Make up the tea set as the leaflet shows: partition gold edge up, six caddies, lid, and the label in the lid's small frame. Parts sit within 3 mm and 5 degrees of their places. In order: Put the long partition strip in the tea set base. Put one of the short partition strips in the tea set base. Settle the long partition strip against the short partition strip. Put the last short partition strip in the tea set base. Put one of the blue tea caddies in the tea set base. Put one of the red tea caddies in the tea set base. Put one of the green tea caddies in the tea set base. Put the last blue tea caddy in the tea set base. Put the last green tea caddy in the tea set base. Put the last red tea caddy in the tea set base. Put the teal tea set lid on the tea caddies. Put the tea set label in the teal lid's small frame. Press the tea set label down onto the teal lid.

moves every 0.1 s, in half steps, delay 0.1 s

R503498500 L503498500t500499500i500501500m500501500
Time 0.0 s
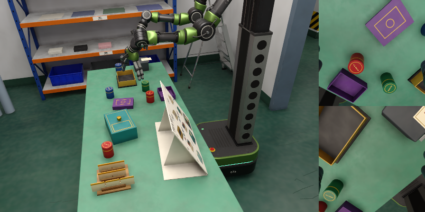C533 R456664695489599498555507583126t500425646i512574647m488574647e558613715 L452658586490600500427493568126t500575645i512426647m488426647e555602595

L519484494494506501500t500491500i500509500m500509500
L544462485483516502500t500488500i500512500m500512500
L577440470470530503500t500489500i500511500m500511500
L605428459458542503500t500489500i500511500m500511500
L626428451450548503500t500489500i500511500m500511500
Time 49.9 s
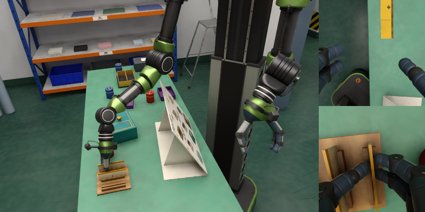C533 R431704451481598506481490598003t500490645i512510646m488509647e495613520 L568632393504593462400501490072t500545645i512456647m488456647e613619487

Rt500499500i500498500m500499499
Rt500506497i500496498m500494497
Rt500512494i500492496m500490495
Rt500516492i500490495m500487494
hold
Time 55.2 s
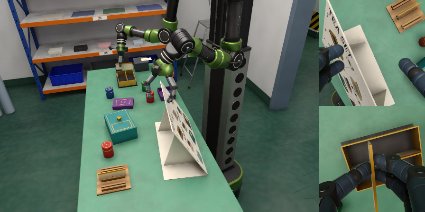C533 R423677664482598508495491599000t500493645i512508646m488507647e507618634 L493632472486592464408501538072t500545645i512456647m488456647e577619532

hold
hold
hold
hold
hold
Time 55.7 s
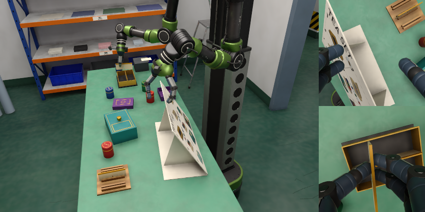C533 R423678664482598508495490599000t500493645i512508646m488507647e507618634 L493632472486593465408501538072t500545645i512456647m488456647e577619532

hold
hold
hold
hold
R505526506
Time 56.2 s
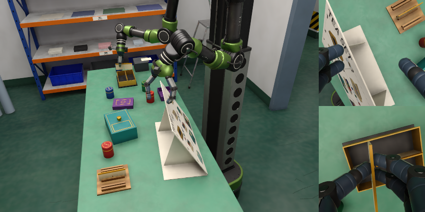C533 R423677663482598509494490599000t500493645i512508646m488507647e507618634 L493632471486593465408501538072t500545645i512456647m488456647e577619532

R507552508500500497500
R507568510
R507566510
R507546508501500498500
hold
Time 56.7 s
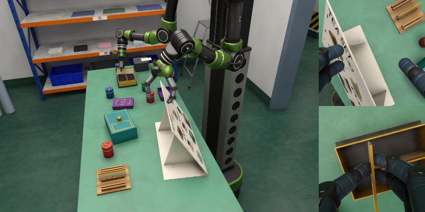C533 R423688665484598508494491599000t500493645i512508646m488507647e505618635 L493632471486593465408501538072t500545645i512456647m488456647e577619532

hold
hold
hold
hold
R503506500
R503512500
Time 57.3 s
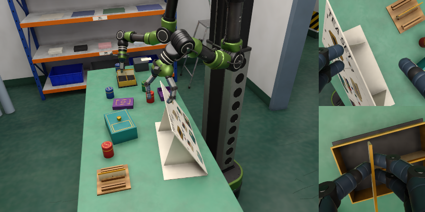C533 R424690665484598509494490599000t500493645i512508646m488507647e505618635 L493632471486593465408501538072t500545645i512456647m488456647e577619532

R503516500
R503516500
R503514500
R501512498
R501512498
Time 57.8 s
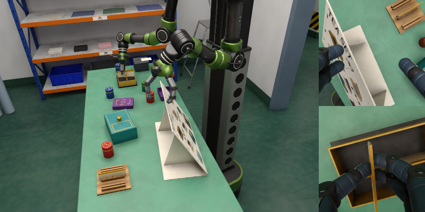C533 R424693665484598509494490599000t500493645i512508646m488507647e505618635 L493632471486593465408501538072t500545645i512456647m488456647e577619532

R501512498499496502500
R501512498499486502500
R501510498500476500500
R502508501500474500500
R500506503500478500500
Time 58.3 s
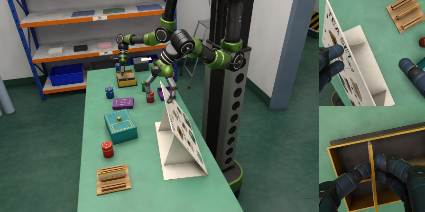C533 R424696665483598507486490599000t500493645i512508646m488507647e503617636 L493632471486593465408501538072t500545645i512456647m488456647e577619532

R502508504500486500500
R502508504
R502508501
R502508501
R502508501
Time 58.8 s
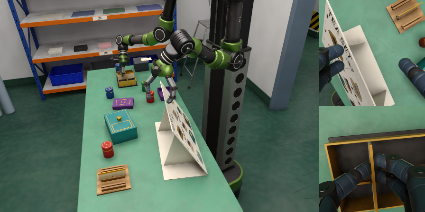C533 R424698665483598506478490597000t500493645i512508646m488507647e501617637 L493632471486593465408501538072t500545645i512456647m488456647e577619532

R503512500
R503518500t500513494i500489495m500487494
R504526498
R506530499
R506532499
